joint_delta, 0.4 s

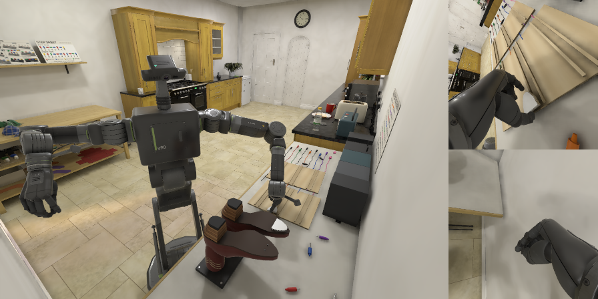R joints 96 109 -82 136 -98 69 -152, 295 -406 309, -2 0 -100, 100 1 -2, 0, tips 13 53 119, 23 45 123, 1 53 127, -12 51 122, -27 53 110. L joints 63 68 -98 95 73 -97 154, 274 466 33, -19 -15 -97, 59 -81 1, 35, tips 15 -13 124, 15 -81 126, 6 -44 74, -10 -40 66, -21 -39 60. Torso joints 392. Base. Camera 971 -72 778, -84 31 -44, 35 94 0

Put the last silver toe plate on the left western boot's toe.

R500500500500500500500501t499490503i501505501m499502501r500501500l500500500 L492493500489500509502501t500499500i500500500m499500500r500500501l500501500 B500500500
